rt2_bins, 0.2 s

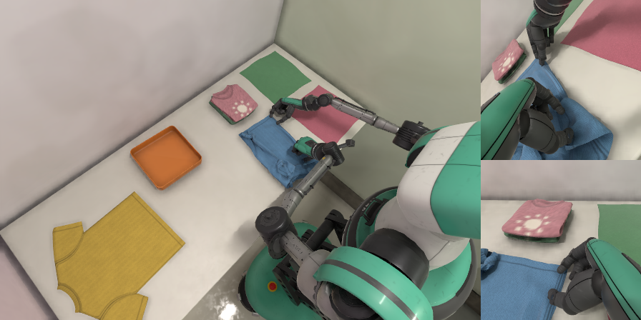R 561 -275 17, 9 63 -77, 99 -14 1, 15, tips 15 26 124, 15 69 126, 6 44 74, -10 40 67, -21 39 60. L 365 -218 24, 0 0 -100, -94 33 0, 13, tips 15 -27 124, 15 -67 125, 6 -43 74, -10 -41 66, -21 -39 60. Base. Camera 235 414 992, 26 -39 -88, -71 -69 10

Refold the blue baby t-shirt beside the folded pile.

0 128 129 127 128 128 128 214 128 128 128 128 128 128 128 128 128 128 128 128 128 128 128 128 128 127 128 128 128 221 128 128 128 128 128 128 128 128 128 128 128 128 128 128 128 128 128 128
